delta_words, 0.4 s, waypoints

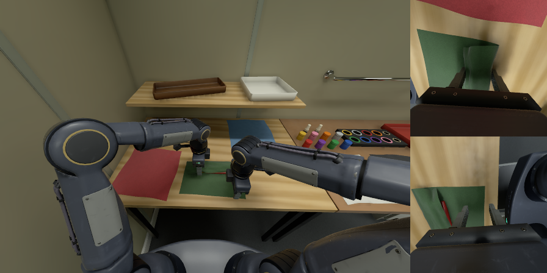R 117 508 256, 0 100 0, -3 0 -100, 48. L -25 534 378, 0 100 0, 2 0 100, 57. Base. Head 0 42. Camera 549, 0 67 74, 100 0 0

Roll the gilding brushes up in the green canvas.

R down 4 near 1 tipaway 0 close 6 L down 1 close 5 E500500
